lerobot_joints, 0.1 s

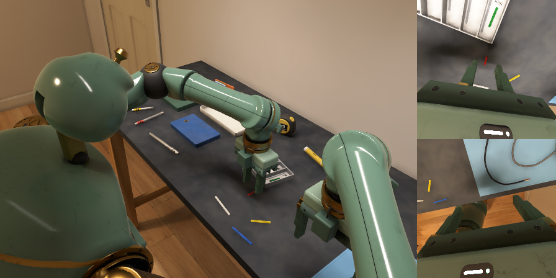R joints 147 67 -100 116 161 -132 99, 469 -323 150, 0 0 -100, 0 -100 0, 110. L joints 124 3 -98 77 137 -104 101, 570 -34 42, 0 0 -100, -6 -100 0, 39. Torso joints 119. Camera 87 -502 659, 48 66 -58, 81 -59 0
{"right_j1.pos": 146.5, "right_j2.pos": 67.2, "right_j3.pos": -99.7, "right_j4.pos": 115.7, "right_j5.pos": 160.9, "right_j6.pos": -132.0, "right_j7.pos": 98.6, "right_grip.pos": 100, "left_j1.pos": 124.4, "left_j2.pos": 3.3, "left_j3.pos": -98.0, "left_j4.pos": 76.8, "left_j5.pos": 137.2, "left_j6.pos": -104.4, "left_j7.pos": 101.2, "left_grip.pos": 35, "t1.pos": 119.0}

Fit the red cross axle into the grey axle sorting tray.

{"right_j1.pos": 146.5, "right_j2.pos": 67.2, "right_j3.pos": -99.7, "right_j4.pos": 115.8, "right_j5.pos": 160.8, "right_j6.pos": -132.0, "right_j7.pos": 98.6, "right_grip.pos": 100, "left_j1.pos": 122.4, "left_j2.pos": 3.7, "left_j3.pos": -98.3, "left_j4.pos": 77.1, "left_j5.pos": 135.3, "left_j6.pos": -103.1, "left_j7.pos": 100.0, "left_grip.pos": 20, "t1.pos": 118.9}
